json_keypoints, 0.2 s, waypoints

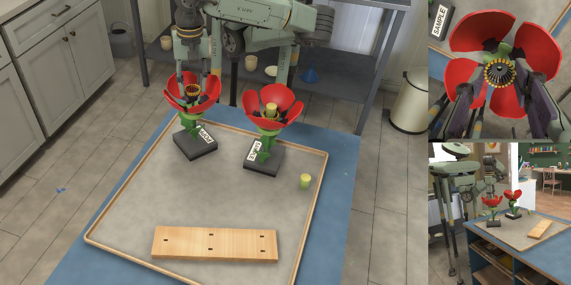R 625 -4 229, 2 1 -100, 49 -87 0, 43. Base. Camera 1371 353 816, -67 -27 -70, -37 93 0
{"arm": {"points": [623.2, -4.9, 348.6, 610.0, 23.1, 228.5, 640.4, -31.7, 228.7]}, "base": [0.0, 0.0, 0.000]}

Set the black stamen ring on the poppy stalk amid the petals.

{"arm": {"points": [623.5, -5.3, 338.9, 610.6, 22.0, 218.8, 640.1, -31.3, 219.0]}, "base": [0.2, 0.2, -0.001]}
